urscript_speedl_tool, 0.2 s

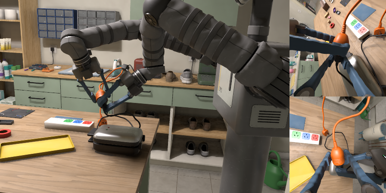R -167 288 1056, 35 87 35, 92 -39 8, 44. L -148 314 1012, -76 63 -11, 51 70 50, 24. Camera 1341, 1 26 97, 100 -4 0

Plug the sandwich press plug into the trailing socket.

speedl(in_tool([0.000, 0.000, 0.000, 0.00, 0.00, 0.00]), a=5) # right
rq_move(186) # right
speedl(in_tool([0.012, 0.001, -0.004, 0.00, 0.00, 0.00]), a=5) # left
rq_move(128) # left
